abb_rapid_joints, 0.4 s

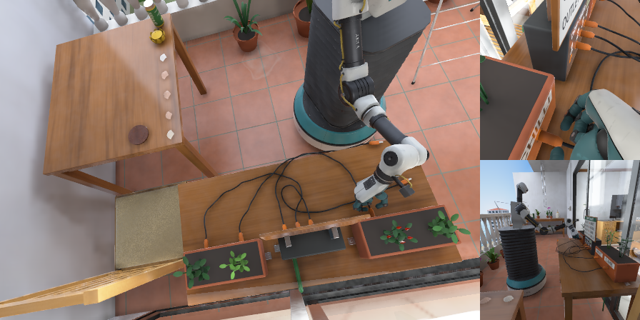R joints 44 11 71 -20 -87 112, 641 -410 62, 54 7 -84, -27 -93 -25, 12, tips 17 28 106, 17 66 108, 6 43 74, -10 40 64, -22 40 58. Torso joints 235. Base. Camera 632 -730 1020, -36 0 -93, 44 88 -17
MoveAbsJ [44.3,10.6,70.5,-20.1,-87.2,112.2], vmax, fine, tool0;
g_MoveTo 12.1;
Set_thumb [17.0,27.8,106.0];
Set_index [17.3,66.3,107.8];
Set_middle [6.2,43.5,74.0];
Set_ring [-9.9,40.1,63.7];
Set_little [-21.6,40.2,57.9];
Set_torso [235.2];
Set_base [0.0,0.0,0.0];

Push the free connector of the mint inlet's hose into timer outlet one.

MoveAbsJ [32.9,9.9,90.9,-19.7,-86.4,101.0], vmax, fine, tool0;
g_MoveTo 12.0;
Set_thumb [17.1,27.7,106.0];
Set_index [16.9,66.6,107.6];
Set_middle [6.2,43.7,74.4];
Set_ring [-9.9,40.1,65.8];
Set_little [-21.6,39.2,59.0];
Set_base [0.1,0.0,0.0];
